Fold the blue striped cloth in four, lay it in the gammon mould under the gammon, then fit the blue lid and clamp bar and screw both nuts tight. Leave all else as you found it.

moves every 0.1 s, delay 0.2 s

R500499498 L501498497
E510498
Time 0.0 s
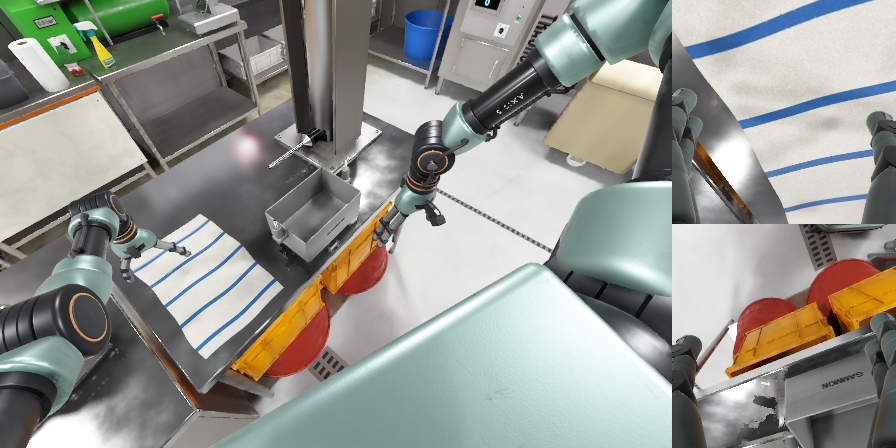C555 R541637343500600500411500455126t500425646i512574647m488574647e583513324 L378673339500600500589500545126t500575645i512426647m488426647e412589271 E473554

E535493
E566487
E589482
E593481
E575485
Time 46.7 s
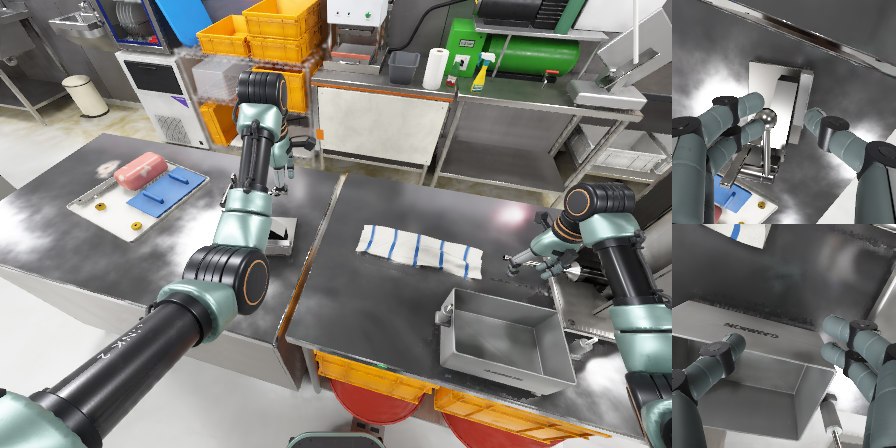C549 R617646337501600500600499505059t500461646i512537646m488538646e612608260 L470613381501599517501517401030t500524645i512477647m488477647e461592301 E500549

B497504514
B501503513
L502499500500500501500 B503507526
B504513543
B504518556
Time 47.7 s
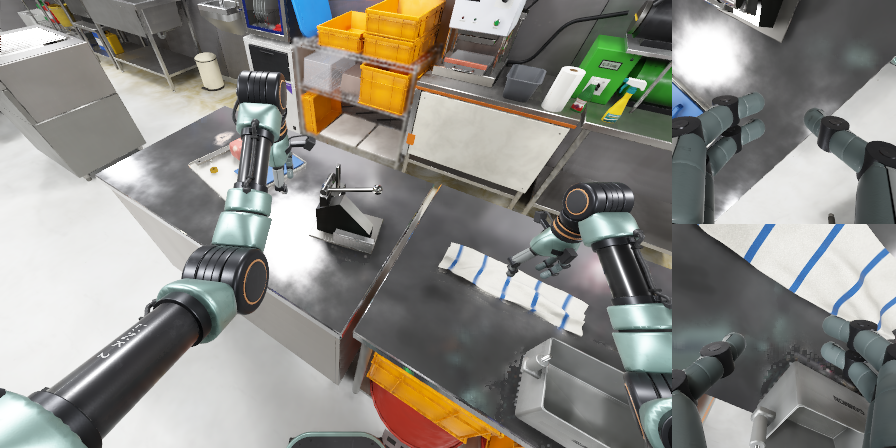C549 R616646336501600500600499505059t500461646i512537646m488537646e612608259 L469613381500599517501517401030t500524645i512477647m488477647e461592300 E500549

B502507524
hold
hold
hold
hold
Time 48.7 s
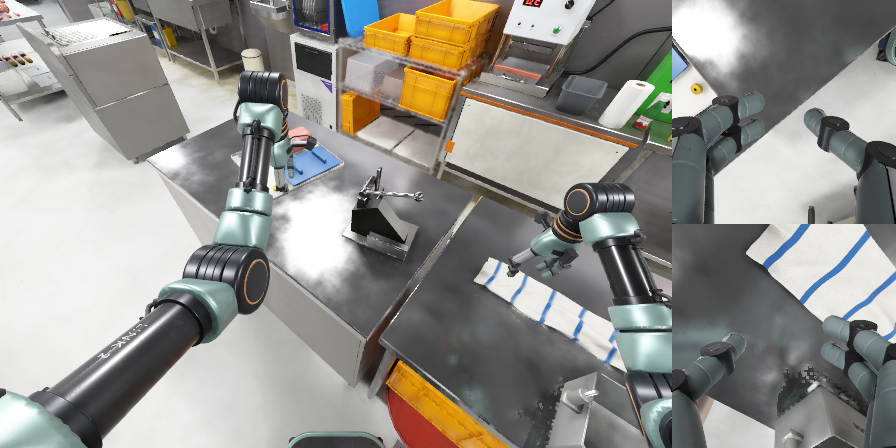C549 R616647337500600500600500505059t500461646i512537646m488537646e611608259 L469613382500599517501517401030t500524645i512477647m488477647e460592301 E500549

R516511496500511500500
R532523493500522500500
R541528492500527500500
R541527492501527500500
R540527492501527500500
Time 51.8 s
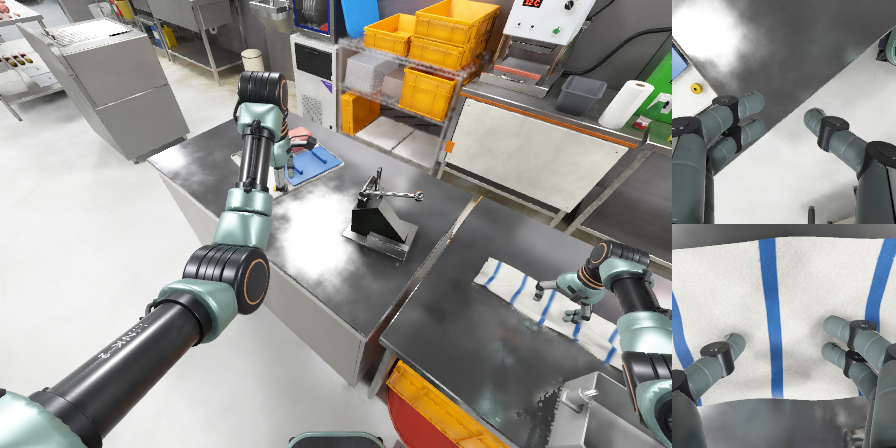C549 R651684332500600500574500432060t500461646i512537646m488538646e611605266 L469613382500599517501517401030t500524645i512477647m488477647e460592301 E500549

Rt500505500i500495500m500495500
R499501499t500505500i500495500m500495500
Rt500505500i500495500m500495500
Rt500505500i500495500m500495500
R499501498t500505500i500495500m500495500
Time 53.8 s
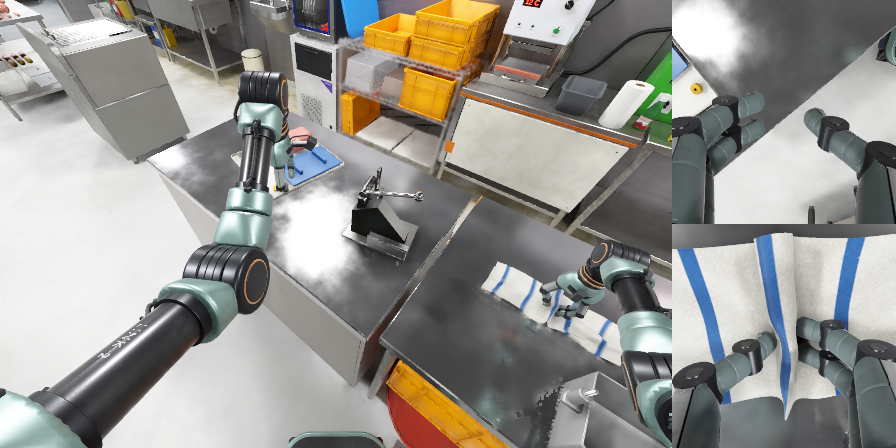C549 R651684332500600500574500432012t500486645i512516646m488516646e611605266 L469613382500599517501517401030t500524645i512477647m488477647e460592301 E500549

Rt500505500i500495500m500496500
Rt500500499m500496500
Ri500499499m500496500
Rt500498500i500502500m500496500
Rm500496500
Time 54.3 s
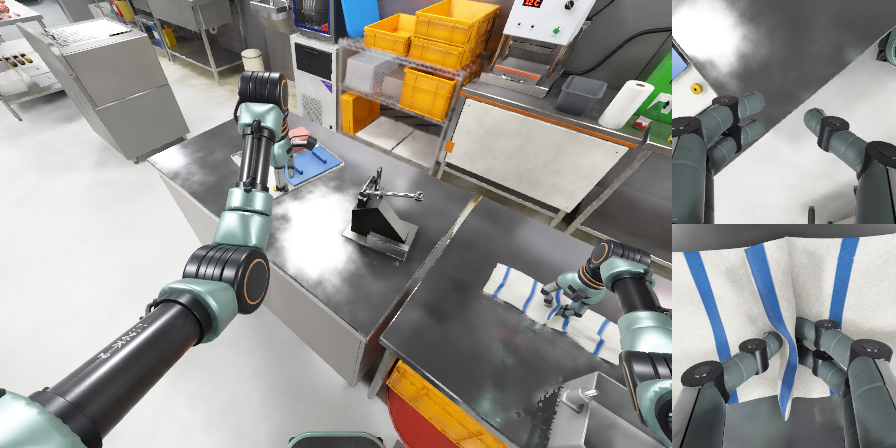C549 R651684332500600500574500432004t500490645i512511646m488510646e611605265 L469613382500599517501517401030t500524645i512477647m488477647e460592301 E500549

Rt500499501m500496501
Rm500496501
Rm500495500
Rm500495500
Rt500503499i500499500m500498499
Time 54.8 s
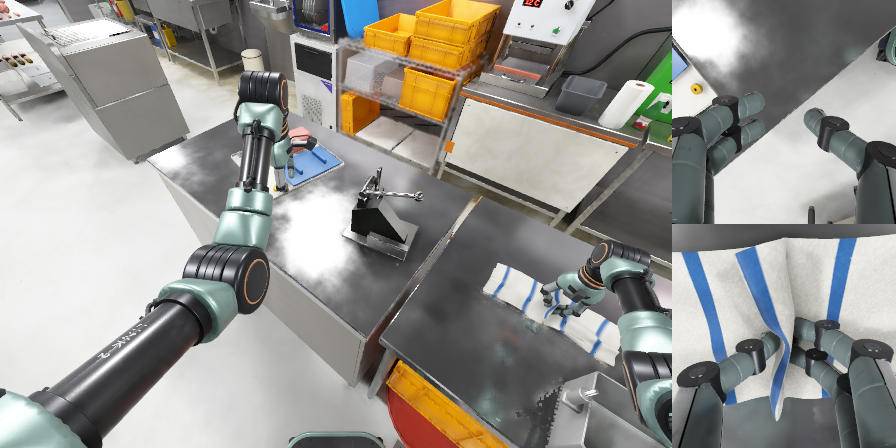C549 R651684332500600500574500432004t500488645i512512646m488506647e611605266 L469613382500599517501517401030t500524645i512477647m488477647e460592301 E500549

Rt500508497i500495499m500496498
Rt500512495i500492497m500493496
hold
Rt500511495
hold
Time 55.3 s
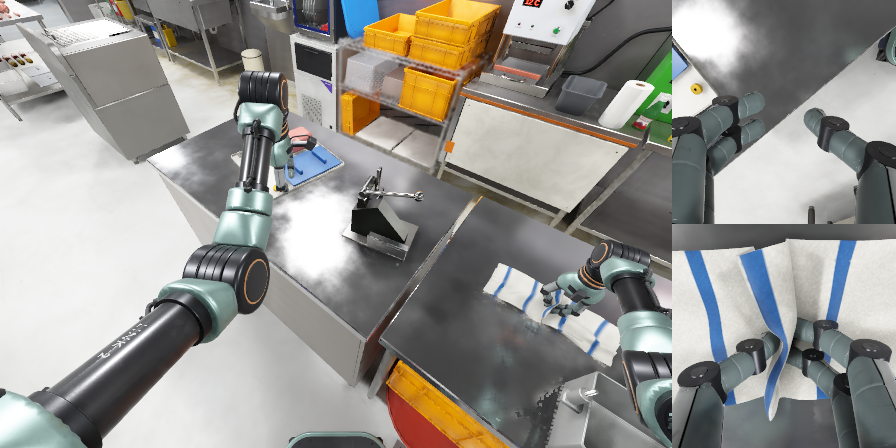C549 R651684332500600500574500432001t500489645i512511646m488504646e611605266 L469613382500599517501517401030t500524645i512477647m488477647e460592301 E500549

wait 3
R499499498
R499489498
R499478498
R499468498
R498464498501500499500
R498459498502500498500
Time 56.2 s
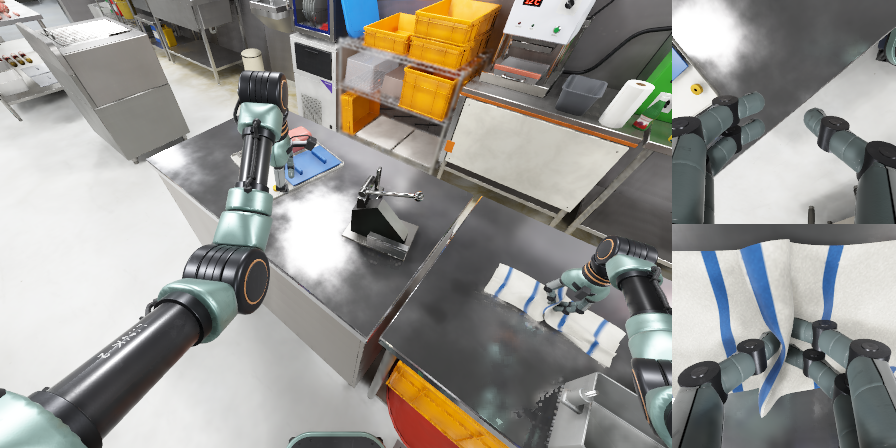C549 R650679331500600500574500432001t500489645i512510645m488504646e612604263 L469613381500599517501517401030t500524645i512477647m488477647e459592301 E500549

R499455498503500498500
R499454499503500498500
R499453499503500498500
R499452498503500498500
R499452498504500498500
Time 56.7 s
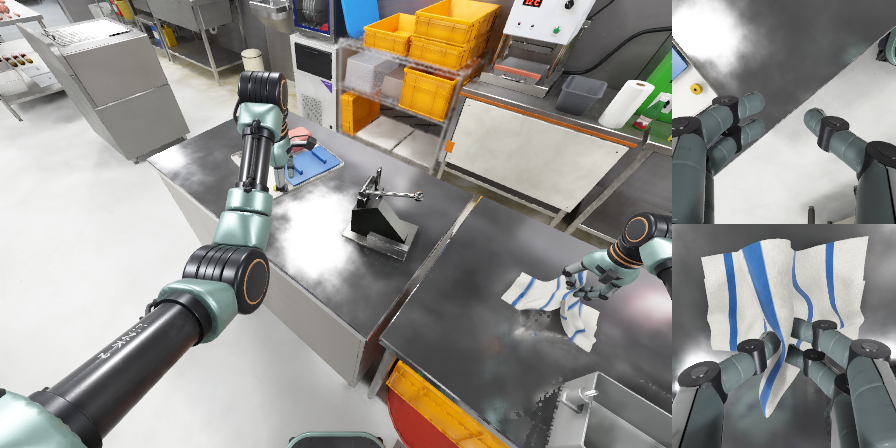C549 R650654331505600505574500432001t500489645i512510645m488504646e623597252 L469613382500599517501517401030t500524645i512477647m488477647e459592301 E500549

R498452498504500497500
R498456498503500498500
R499473498
hold
R499498499500500500500
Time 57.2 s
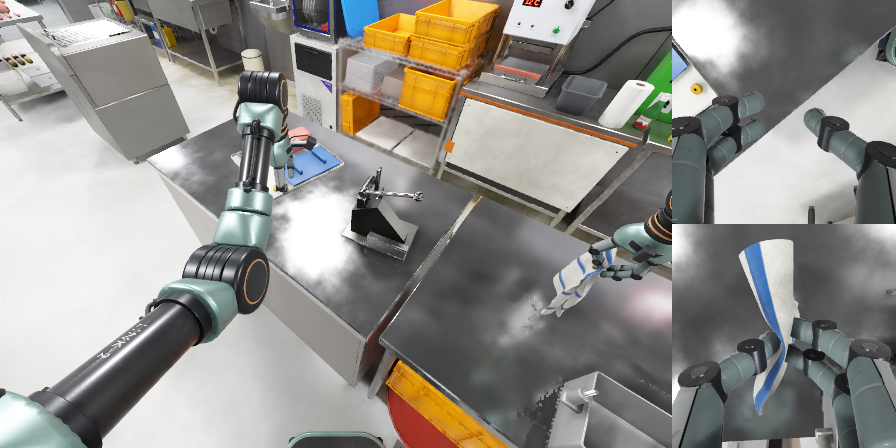C549 R650633331509599510574501432001t500489645i512510645m488504646e631584247 L469613382500599517501517401030t500524645i512477647m488477647e459592302 E500549

hold
hold
hold
hold
hold
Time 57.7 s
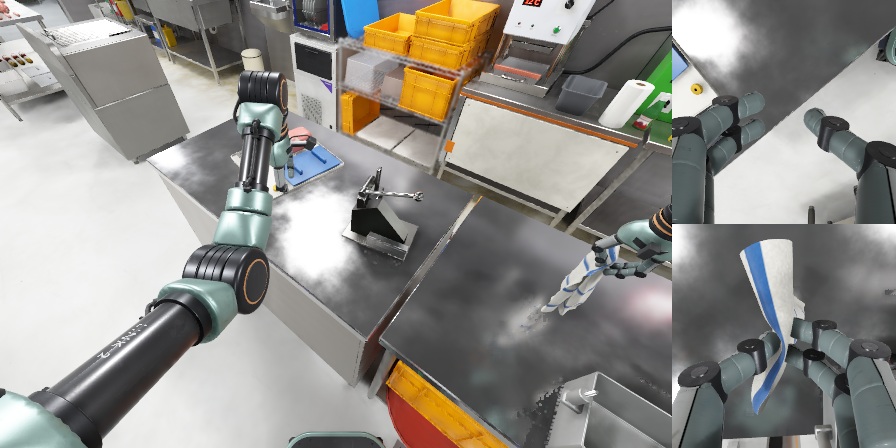C549 R650632331509599510574501432001t500489645i512510645m488504646e631584247 L469613382500599517501517401030t500524645i512477647m488477647e459592301 E500549

hold
hold
hold
hold
hold
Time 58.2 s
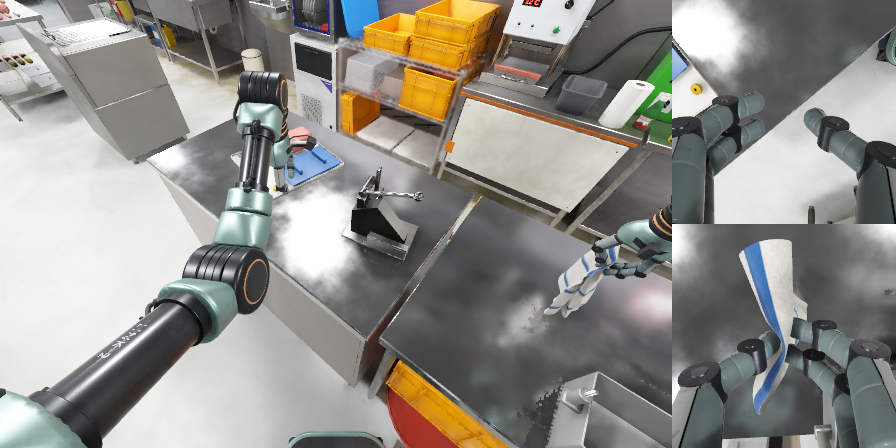C549 R650632331509599510574501432001t500489645i512510645m488504646e631584247 L469613382500599517501517401030t500524645i512477647m488477647e459592301 E500549

R499496498500498500500 L499498500
R500485497500490500500 L499494506
R501472497499481500500 L498490512
R500466497498476500500 L498487515
R500465497498475500500 L498488515
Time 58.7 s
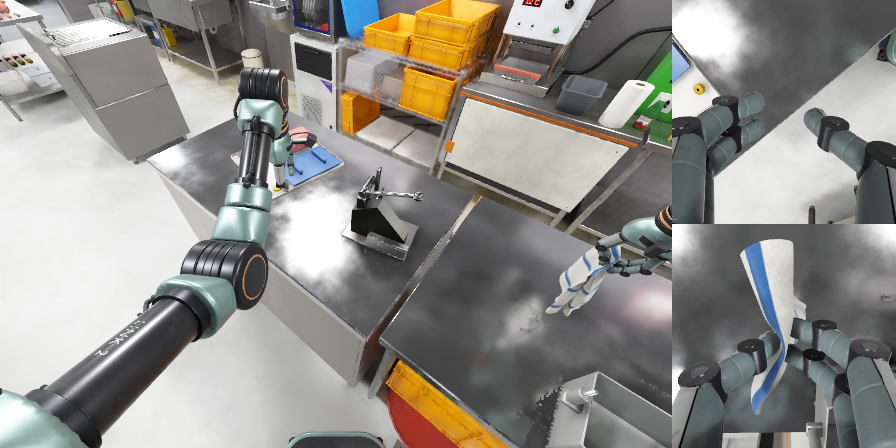C549 R651629331508599511580500440001t500489645i512510645m488504646e632582247 L469611384500599517501517401030t500524645i512477647m488477647e459590302 E500549

R500467497499476500500 L498492509
R501466497500476501500
R501466496499476501500
R501468496499477500500
R499480497500485500500
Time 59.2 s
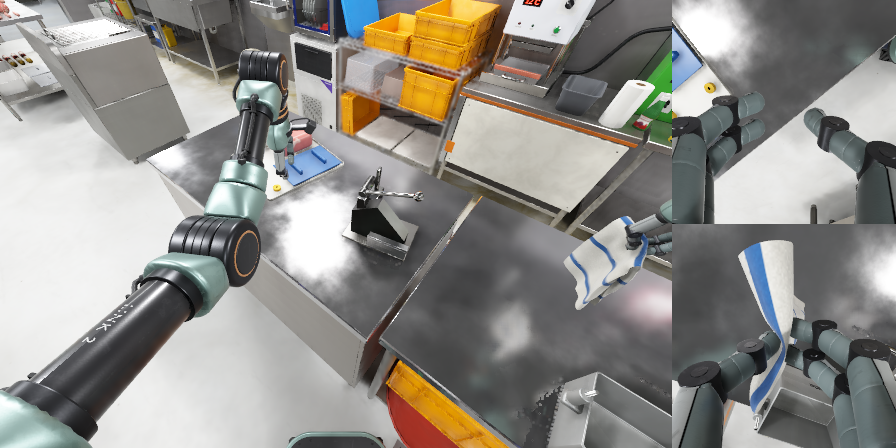C549 R651611331502599511598500482001t500489645i512510645m488504646e634574248 L469608389500599517501517401030t500524645i512477647m488477647e457582307 E500549

hold
hold
hold
R499499498
hold
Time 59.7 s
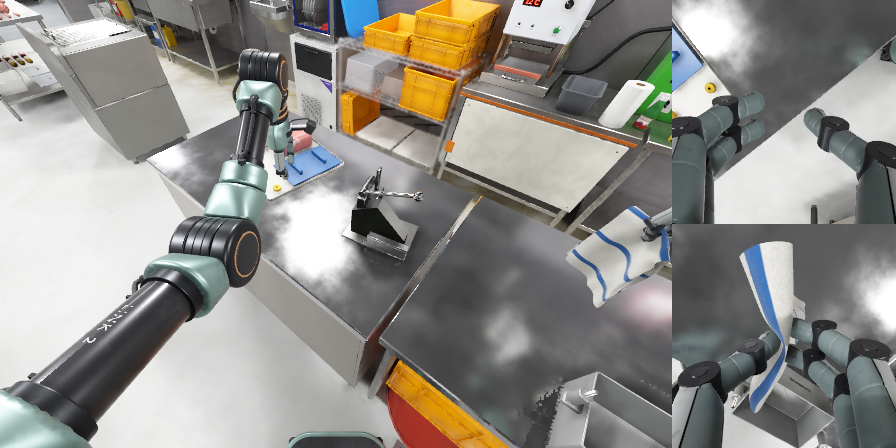C549 R652604330500599511600500499001t500489645i512510645m488504646e634573251 L469608389500599517501517401030t500524645i512477647m488477647e457582307 E500549

hold
B501502495
B504507485
B507512472
B509517460
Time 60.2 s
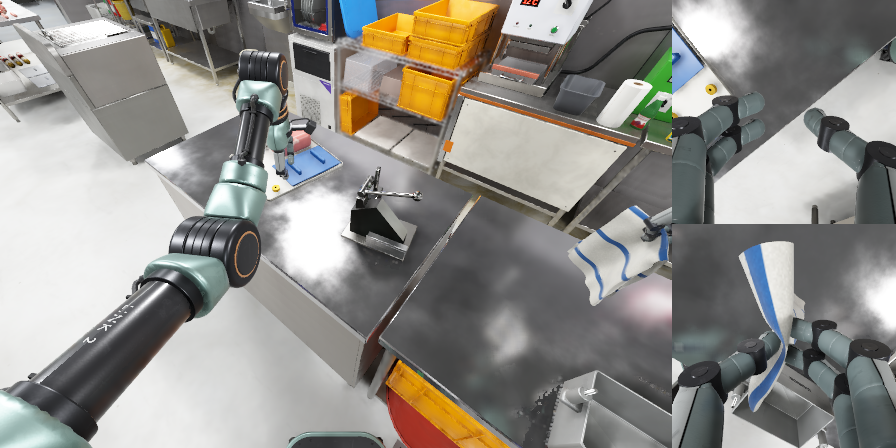C549 R652604330500599511600500499001t500489645i512510645m488504646e634573252 L469608389500599517501517401030t500524645i512477647m488477647e457582306 E500549

B512521450
B515525441
B517527433
B518529428
B519531424
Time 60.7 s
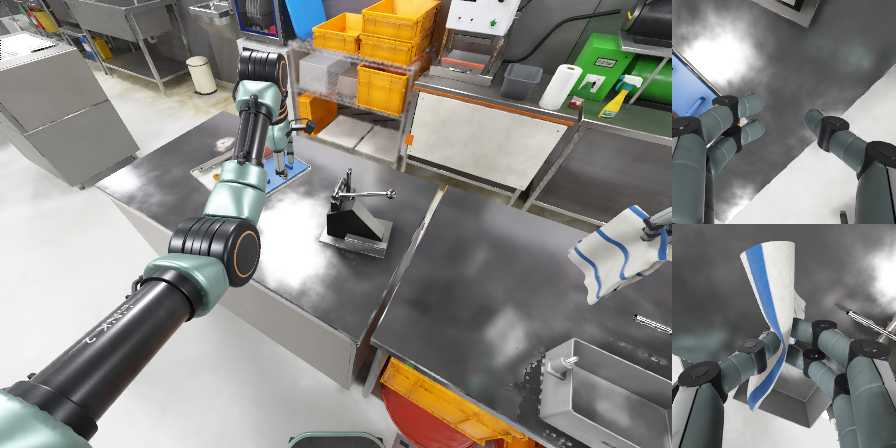C549 R652604331500599511600500499001t500489645i512510645m488504646e634573252 L469608389500599517501517401030t500524645i512477647m488477647e457582307 E500549

B520532423
B520532422
B520531425
B519529428
B517527434
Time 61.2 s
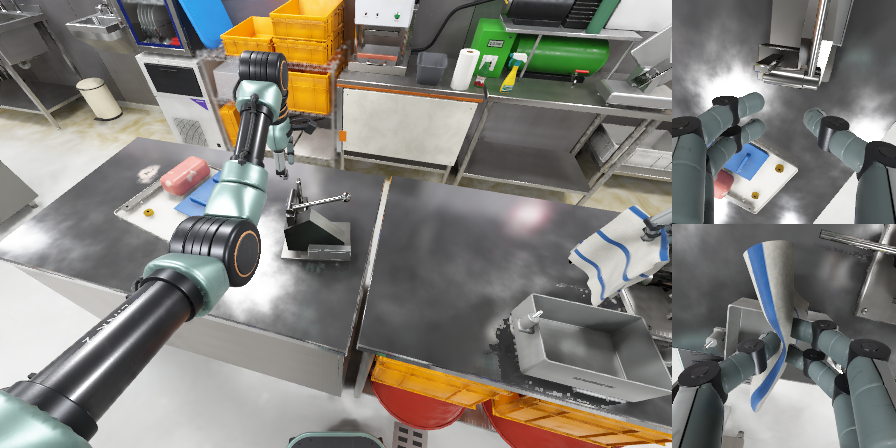C549 R652604331500599511600500499001t500489645i512510645m488504646e635573254 L469608389500599517501517401030t500524645i512477647m488477647e456582305 E500549

B514524441
B512520451
B509516461
B506511474
B503506485
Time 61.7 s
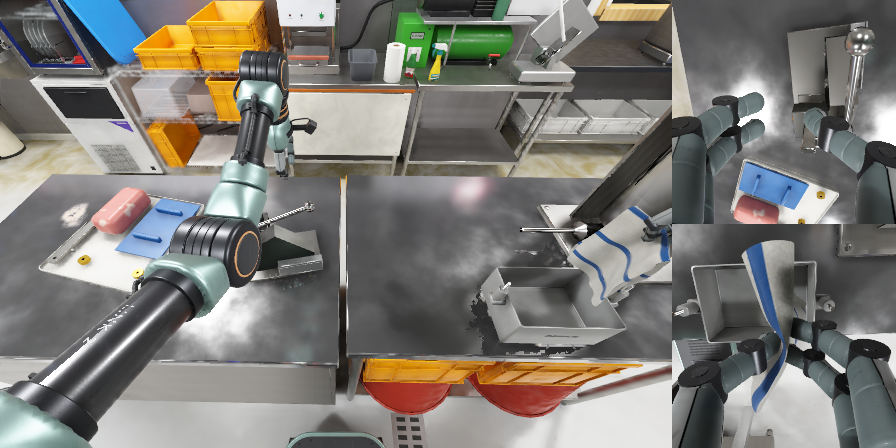C549 R652604330500599511600500499001t500489645i512510645m488504646e634573252 L469608389500599517501517401030t500524645i512477647m488477647e457582305 E500549

hold
hold
hold
hold
hold
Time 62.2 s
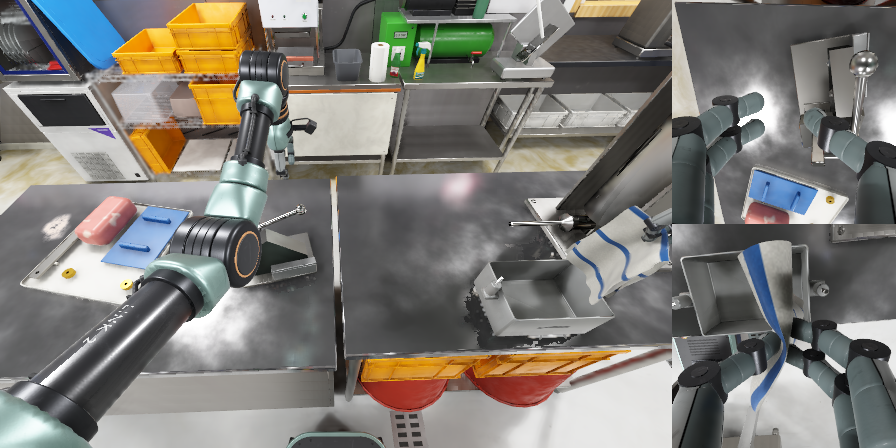C549 R652604330500599511600500499001t500489645i512510645m488504646e634573251 L469608389500599517501517401030t500524645i512477647m488477647e457582307 E500549

hold
hold
hold
hold
hold
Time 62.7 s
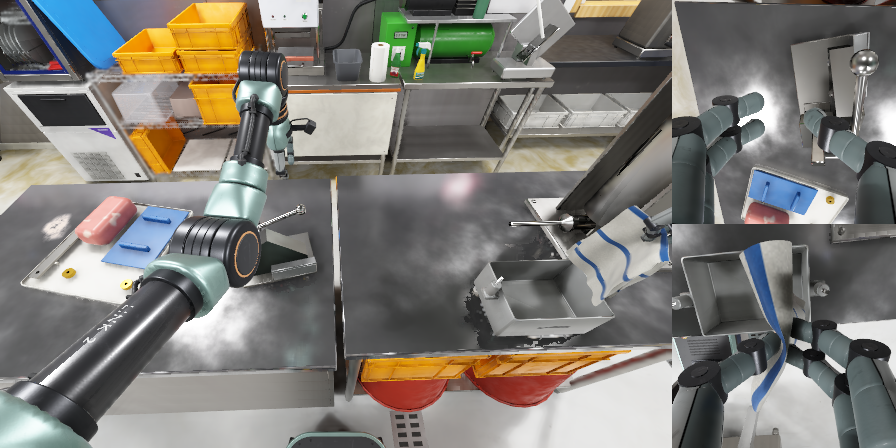C549 R652604330500599511600500499001t500489645i512510645m488504646e634573251 L469608389500599517501517401030t500524645i512477647m488477647e457582307 E500549

hold
hold
hold
hold
hold
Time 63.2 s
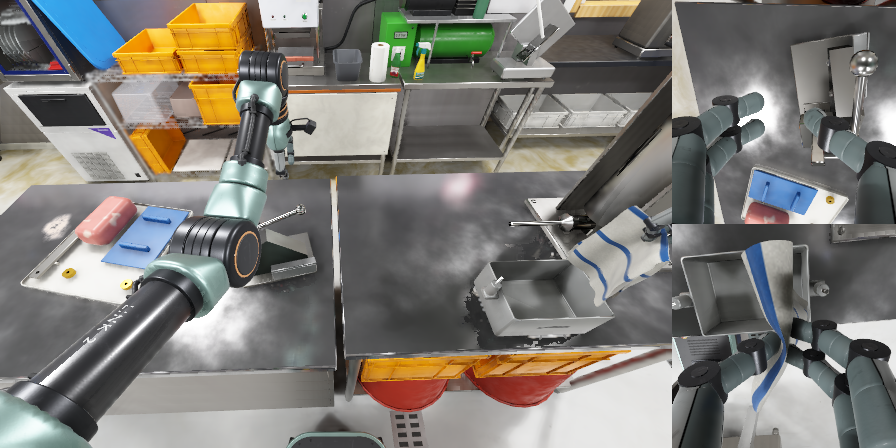C549 R652604330500599511600500499001t500489645i512510645m488504646e634573251 L469608389500599517501517401030t500524645i512477647m488477647e457582307 E500549

hold
hold
hold
hold
hold
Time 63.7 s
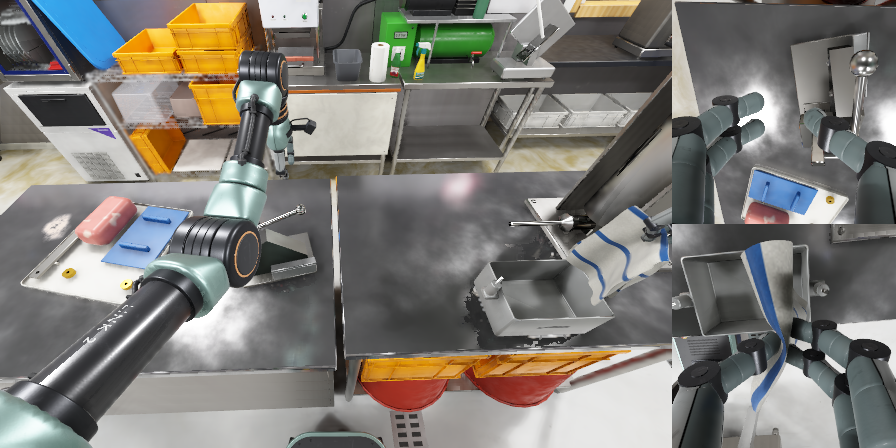C549 R652604330500599511600500499001t500489645i512510645m488504646e634573251 L469608389500599517501517401030t500524645i512477647m488477647e457582307 E500549

hold
hold
hold
hold
hold
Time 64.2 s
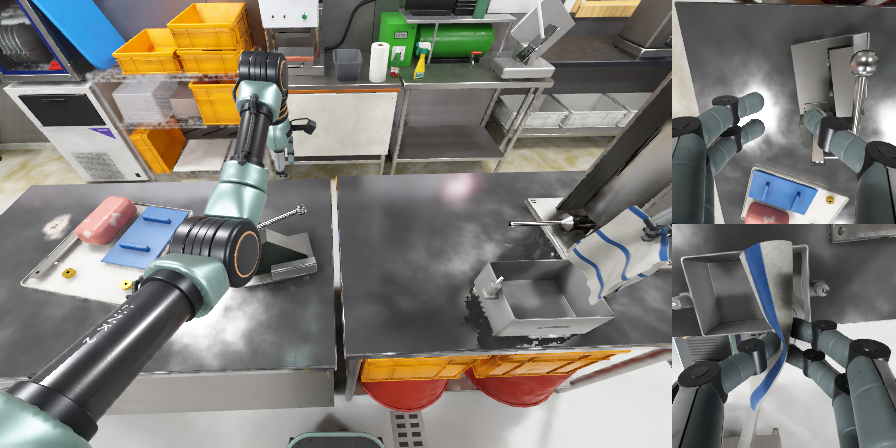C549 R652604330500599511600500499001t500489645i512510645m488504646e634573251 L469608389500599517501517401030t500524645i512477647m488477647e457582307 E500549

hold
hold
hold
hold
hold
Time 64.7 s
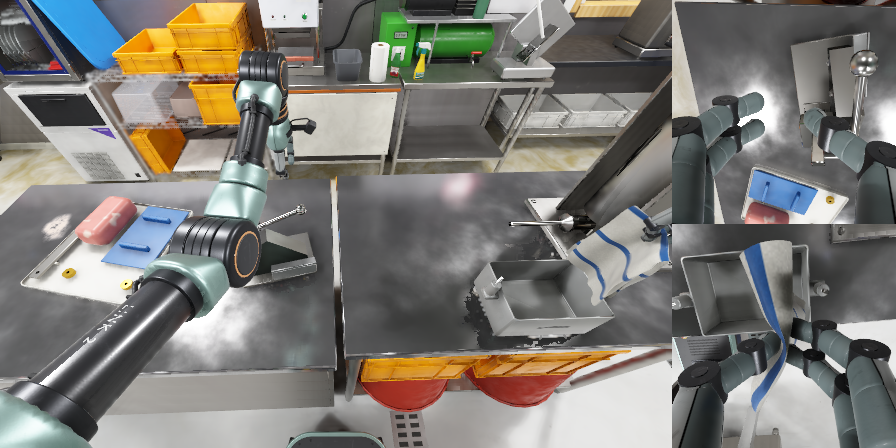C549 R652604330500599511600500499001t500489645i512510645m488504646e634573251 L469608389500599517501517401030t500524645i512477647m488477647e457582307 E500549

hold
hold
hold
hold
hold
hold
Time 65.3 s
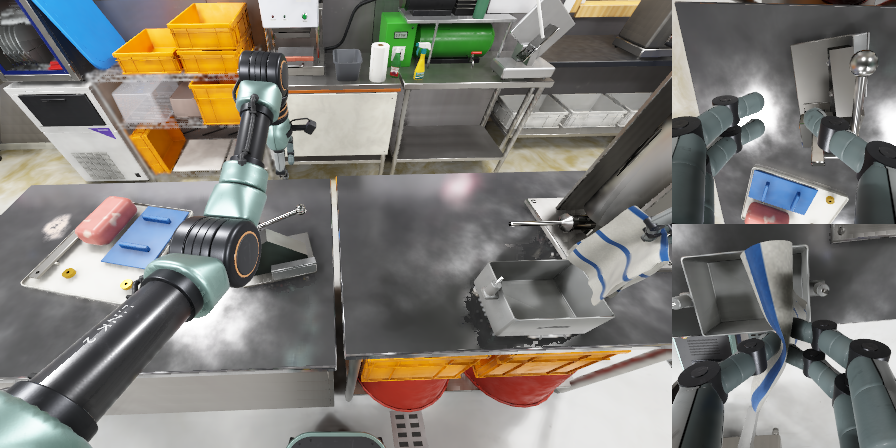C549 R652604330500599511600500499001t500489645i512510645m488504646e634573251 L469608389500599517501517401030t500524645i512477647m488477647e457582307 E500549

hold
R498501498
R498514500500499500500
R497527503500498500500
R499535504500498500500
R501535504500498499500
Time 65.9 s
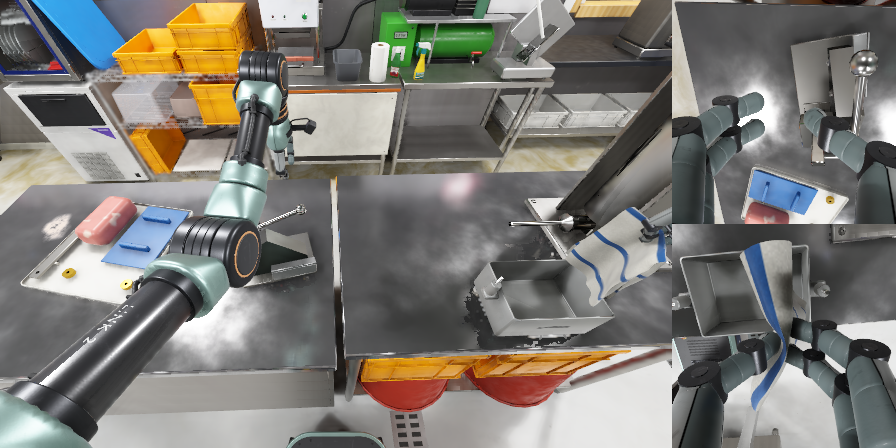C549 R652607331500599511600500500001t500489645i512510645m488504646e634574251 L469608389500599517501517401030t500524645i512477647m488477647e457582307 E500549

R505533503
R510531501
R514530500
R515528499
R512528499501500500500
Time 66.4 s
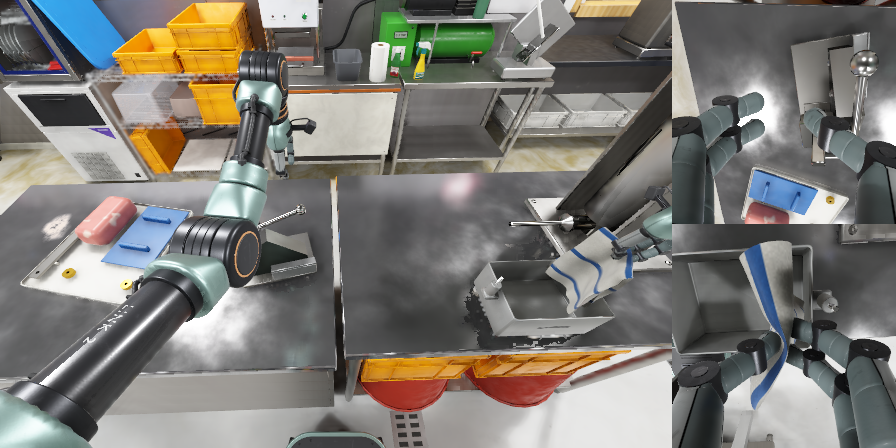C549 R655627333500600510600500502001t500489645i512510645m488504646e629584253 L469608389500599517501517401030t500524645i512477647m488477647e457582307 E500549

R507528499
R494527498500500502500
R482525498500500503500
R476522498500500503500
R474522497500500503500
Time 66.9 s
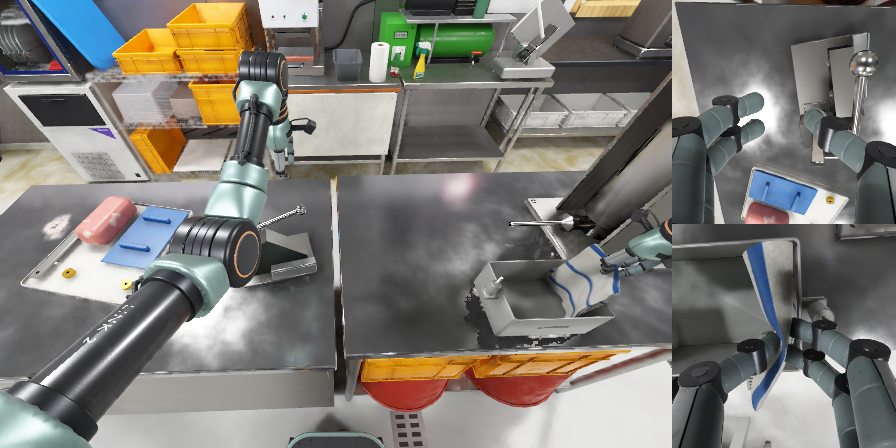C549 R658643333497599510600503502001t500489645i512510645m488504646e626590254 L469608389500599517501517401030t500524645i512477647m488477647e457582306 E500549

R474521497500500504500
R473521498500500506500
R473521498500500507500
R473521498500500507500
R473520498500500506500
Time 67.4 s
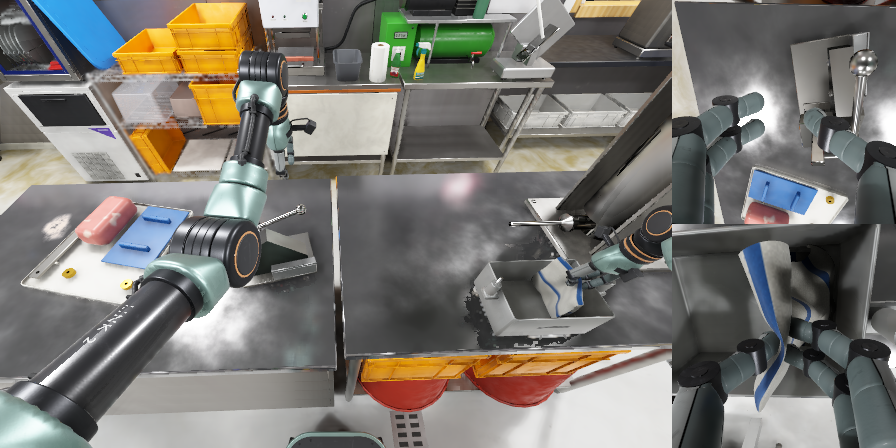C549 R644656333489599510599511502001t500489645i512510645m488504646e622597252 L469608389500599517501517401030t500524645i512477647m488477647e457582307 E500549

R473520498500500506500
R473521498500500507500
R473521498500500507500
R474520498500500506500
R474520498500500506500
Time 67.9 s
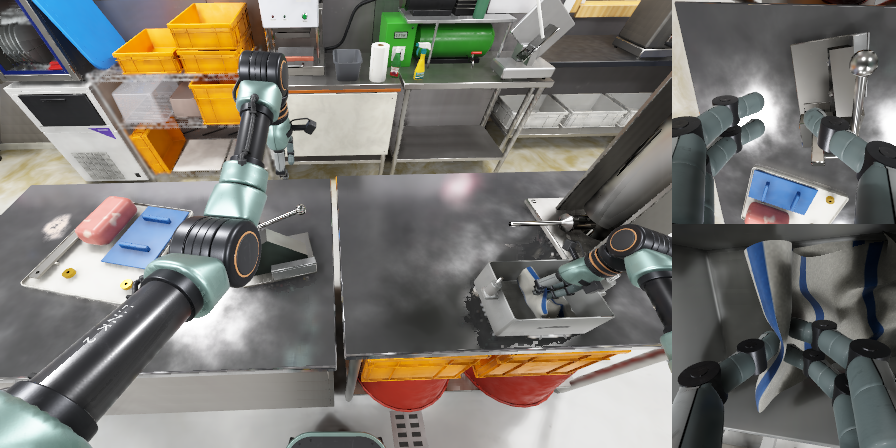C549 R631667333478597510598522502001t500489645i512510645m488504646e618603252 L469608389500599517501517401030t500524645i512477647m488477647e457582307 E500549

R472521498500500507500
R475519498500500506500
R484512498t500506497i500498499m500497498
R494504498500500501500t500497499i500505501m500507500
Rt500491500i500509501m500514500
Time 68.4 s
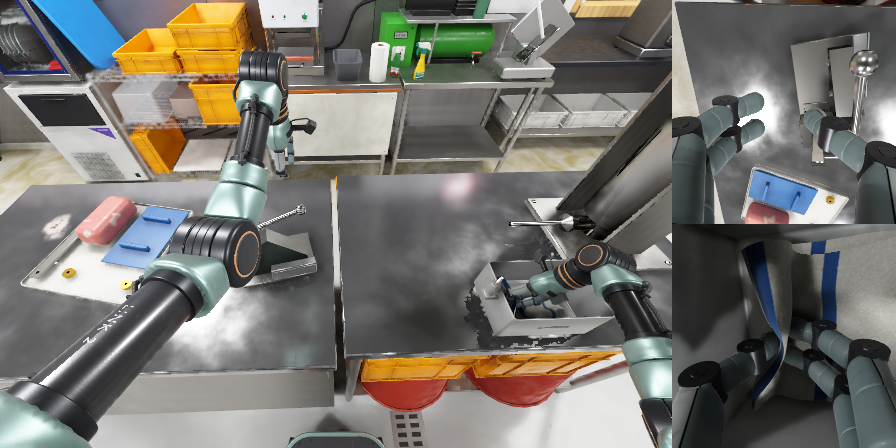C549 R616679333466594509594534502001t500489645i512509645m488504646e611610252 L469608389500599517501517401030t500524645i512477647m488477647e457582307 E500549

R499499499t500490501i500509502m500514501
R499500499t500493501i500506501
Rm500504500
Ri500501500m500501500
R499499499
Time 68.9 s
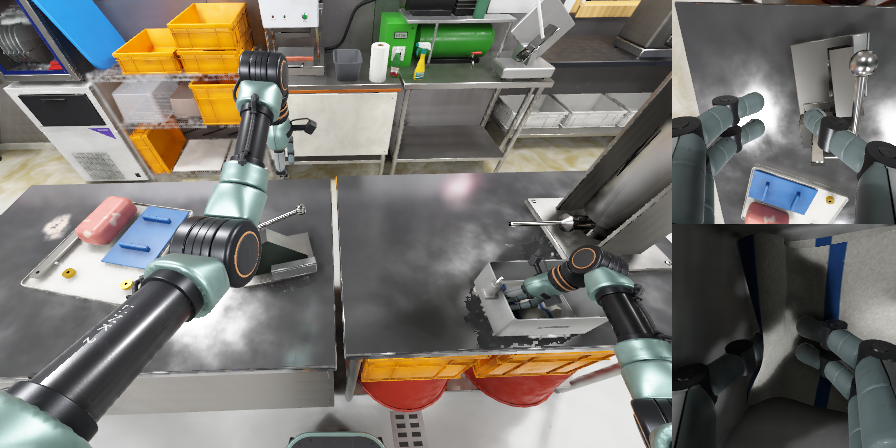C549 R616680332466594509594534502022t500480645i512519647m488519647e611611252 L469608389500599517501517401030t500524645i512477647m488477647e457582307 E500549

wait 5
R500498498
hold
hold
hold
hold
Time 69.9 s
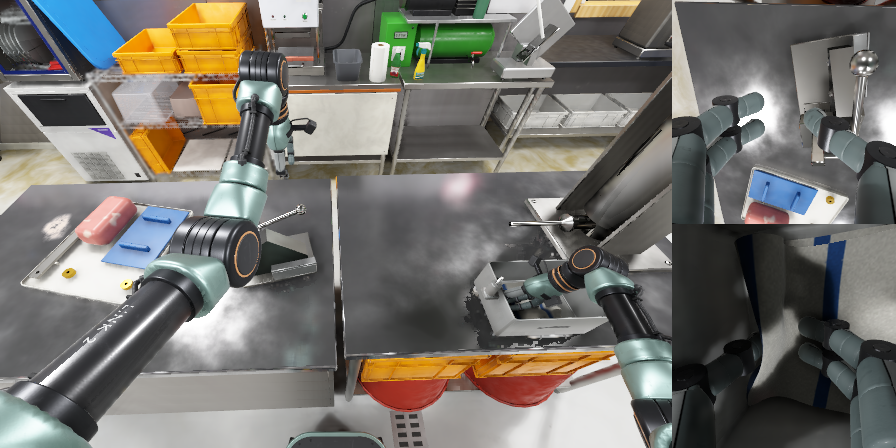C549 R616680332466594509594534502023t500479646i512519647m488519647e611610252 L469608389500599517501517401030t500524645i512477647m488477647e457582307 E500549

R499484499
R499468499t500496500i500504500m500504500
R501459498t500488500i500513500m500513500
R503458497t500487500i500513500m500513500
R507451496t500491500
R510448495
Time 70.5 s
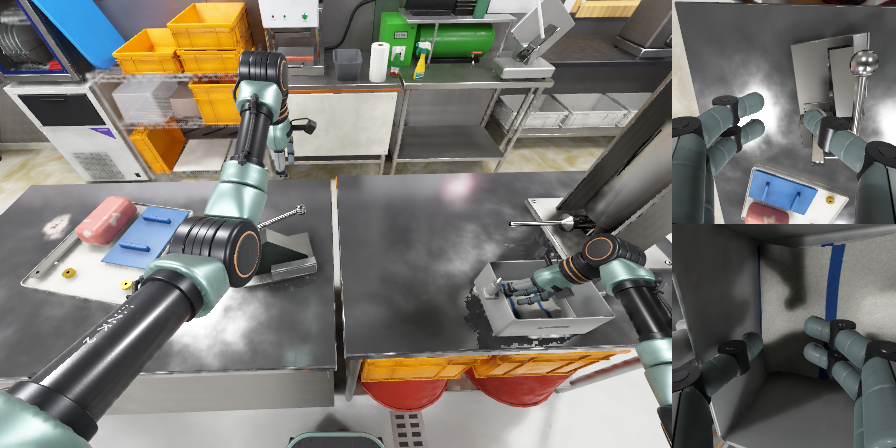C549 R617667332466594509594534502037t500472646i512526647m488526647e615607250 L469608389500599517501517401030t500524645i512477647m488477647e457582307 E500549

R513446495
R512449495
R506468497
R501488498
R499498499
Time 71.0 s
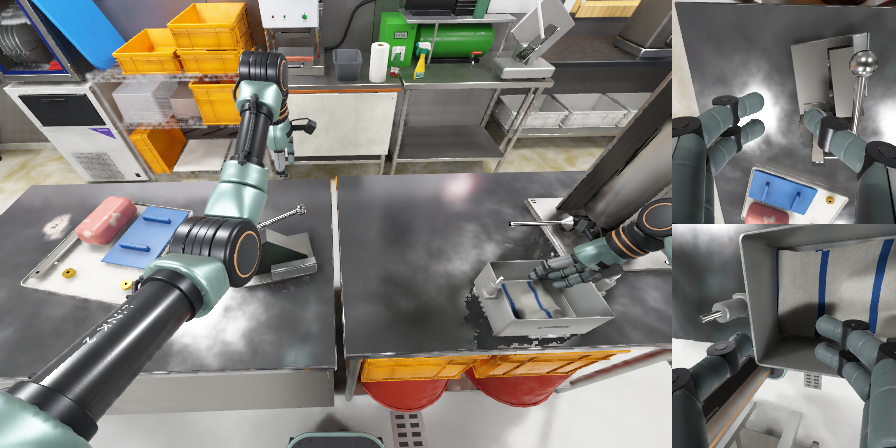C549 R623641331466594509594534502050t500466646i512533647m488533647e628590246 L469608389500599517501517401030t500524645i512477647m488477647e457582307 E500549

hold
hold
hold
R499499497
hold
hold
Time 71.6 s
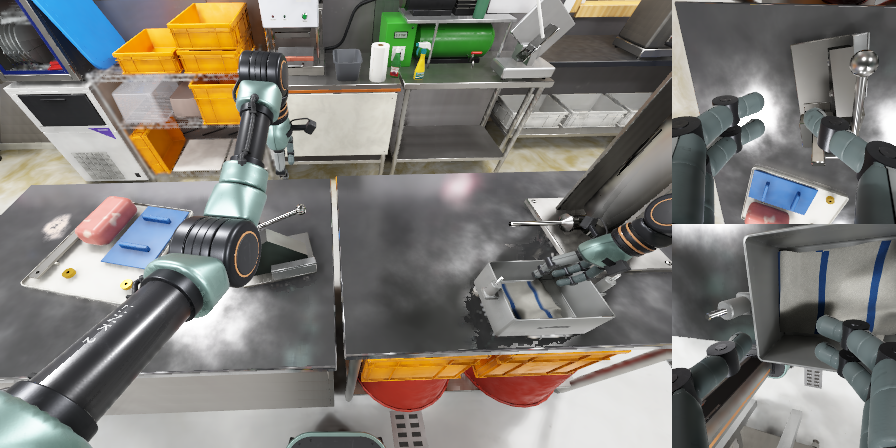C549 R623641331466594509594534502050t500466646i512533647m488533647e628590246 L469608389500599517501517401030t500524645i512477647m488477647e457582307 E500549

hold
R509484505499514493500t500492500i500508500m500508500
R519470511498528486500t500484500i500517500m500517500
R523464513498534483500t500477500i500523500m500524500
R523464514498535483500t500475500i500526500m500525500
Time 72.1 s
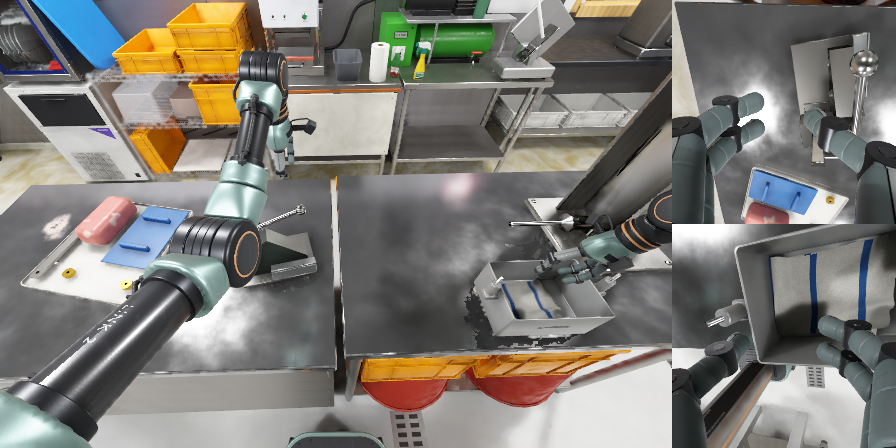C549 R626637332474596512596528489058t500462646i512537647m488536647e629588246 L469608389500599517501517401030t500524645i512477647m488477647e457582306 E500549

R523465514500534484500t500482500i500520499m500520499
R523465515502534484500t500488499i500512499m500512499
R523466514505534484500t500493499
R523466514508534484500
R523466513510533484500t500499500
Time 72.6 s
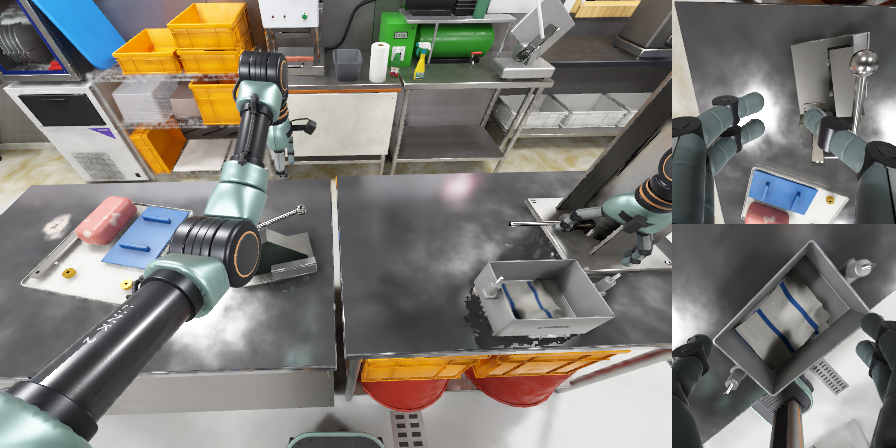C549 R641617341517597517570501428118t500432646i512567647m488567647e626589257 L469608389500599517501517401030t500524645i512477647m488477647e457582306 E500549

R521468512509531485500
R512480507505519490500
hold
hold
hold
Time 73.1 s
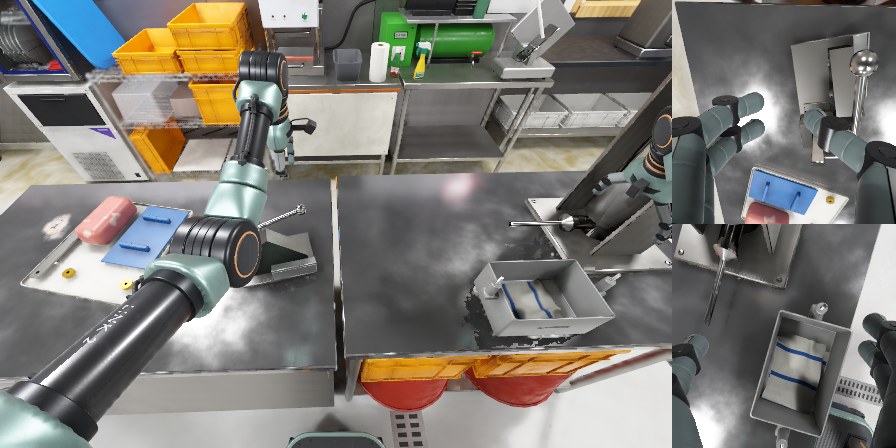C549 R651604347542589515534500406120t500431646i512568647m488568646e619591268 L469608389500599517501517401030t500524645i512477647m488477647e457582306 E500549

hold
hold
B500503503
B499511511
B497522523
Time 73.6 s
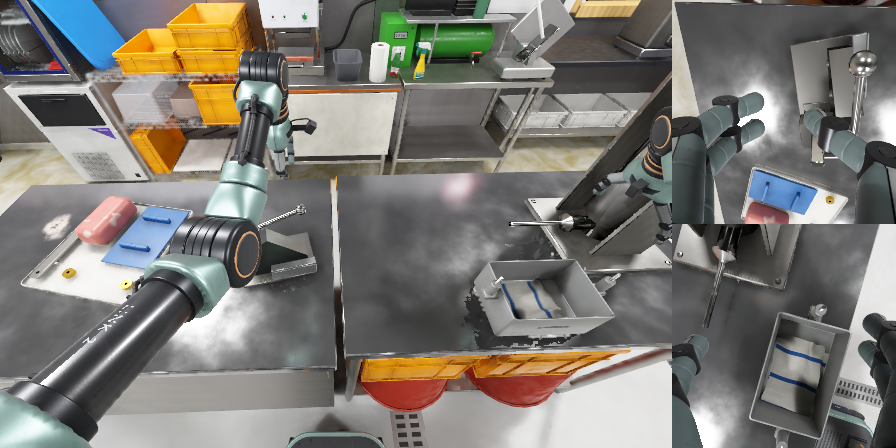C549 R651605347543589515534500406120t500431646i512568647m488568646e619592269 L469608389500599517501517401030t500524645i512477647m488477647e457582307 E500549

B495534535
R491494498501501499500 B494544546
B492554556
B490560563
B489564568
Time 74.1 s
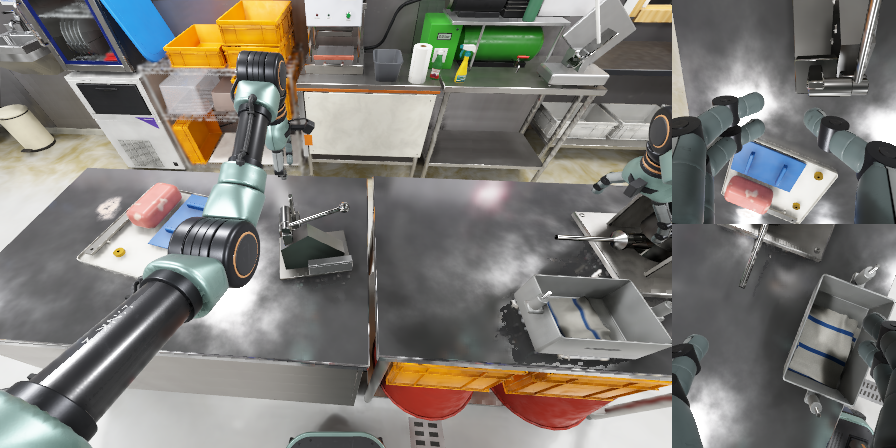C549 R650605347543589515533500406120t500431646i512568647m488568646e617592268 L468608389500599517501517401030t500524645i512477647m488477647e455582306 E500549

B489565569
B489565569
B489563567
B490556561
B492549553
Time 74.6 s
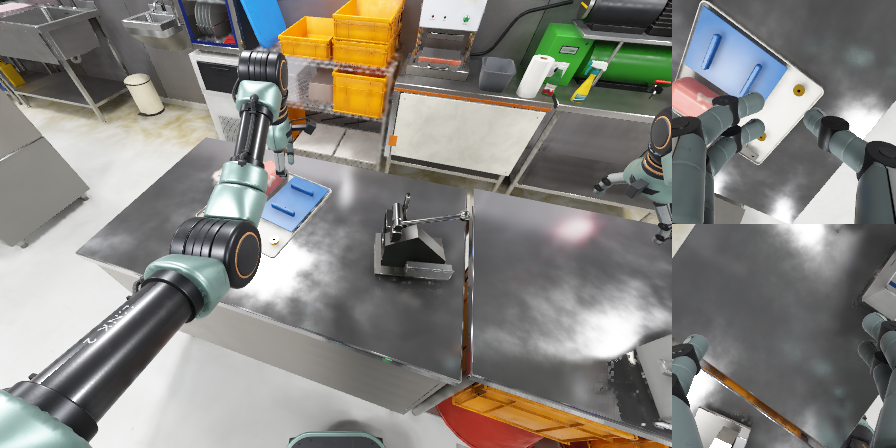C549 R651605346543589515533500406120t500431646i512568647m488568646e624592265 L469608389500599517501517401030t500524645i512477647m488477647e463582307 E500549

B494542544
B496532533
B498520522
B500508510
B505504508
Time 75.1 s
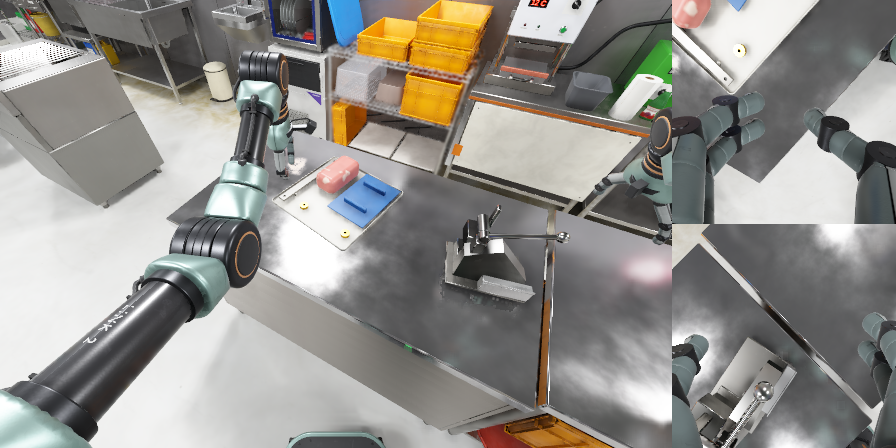C549 R652604347544589515533500406120t500431646i512568647m488568646e621592269 L470608389501599517501517401030t500524645i512477647m488477647e459582307 E500549

B514507516
B525514530
B534521541
B542527551
B549531560
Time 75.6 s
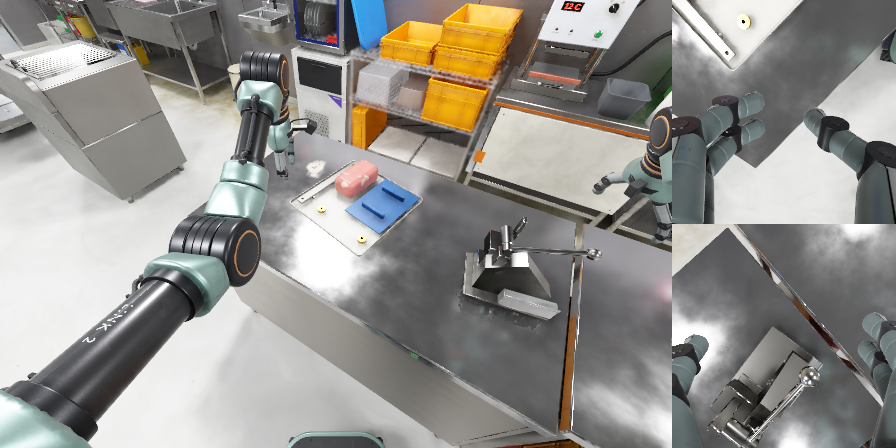C549 R650605348542589516533501406120t500431646i512568647m488568646e617592268 L468607390499598518501518402030t500524645i512477647m488477647e456582308 E500549

B551533565
B554535568
B554535567
B553534567
B549533564
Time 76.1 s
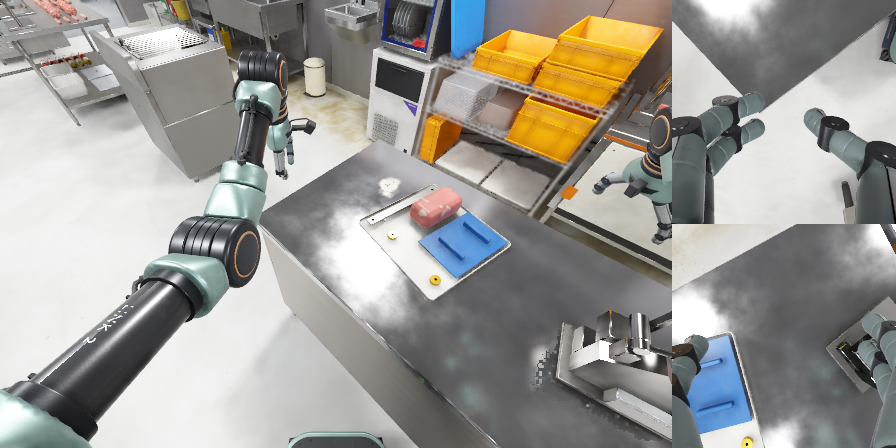C549 R651605346543589515533500406120t500431646i512568647m488568646e618592268 L469608389500599517501517401030t500524645i512477647m488477647e457582306 E500549

B544529558
B539524549
B531518538
B520512525
B509506512
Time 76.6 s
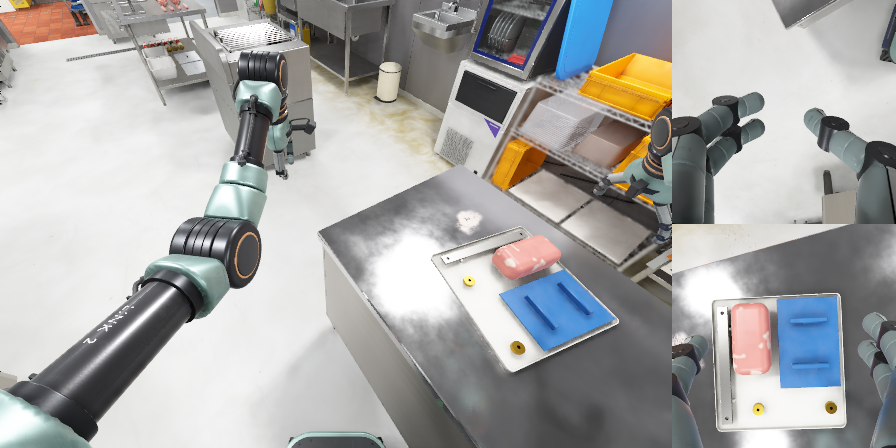C550 R651604346543589515533500406120t500431646i512568647m488568646e621591266 L470608388501599517501517401030t500524645i512477647m488477647e459582304 E500549

hold
hold
hold
hold
hold
